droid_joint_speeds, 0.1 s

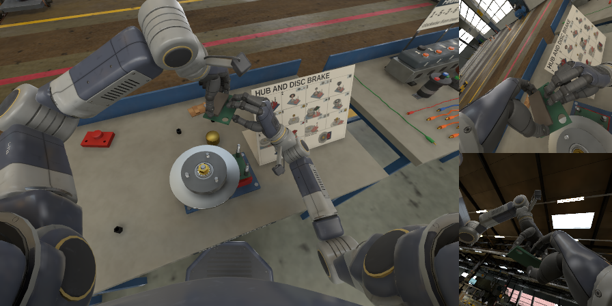R joints 44 17 -57 86 146 -61 -108, 469 -6 301, 34 94 3, -1 -3 100, 26, tips 15 26 124, 23 67 125, 6 68 125, -10 40 66, -21 39 60. L joints 26 87 -65 104 62 -92 51, 484 33 319, 0 0 -100, -94 34 0, 80, tips 15 0 124, 23 -92 125, 6 -98 125, -10 -42 56, -22 -42 52. Torso joints 626. Base. Head 0 57. Camera 104 0 654, 54 0 -84, 0 -100 0

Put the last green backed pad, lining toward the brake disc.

[0.00, 0.00, 0.00, 0.00, 0.00, 0.00, 0.00, 0.81, -0.001, 0.026, 0.000, 0.000, -0.025, 0.000, 0.000, -0.021, 0.000, 0.000, 0.000, 0.000, 0.000, 0.000, 0.000, 0.00, 0.00, 0.00, 0.00, 0.00, 0.00, 0.00, 0.32, 0.000, 0.000, 0.000, 0.000, 0.000, 0.000, 0.000, 0.000, 0.000, 0.000, 0.000, 0.000, 0.000, 0.000, 0.000, 0.000, 0.000, 0.000, 0.00, 0.00, 0.00]
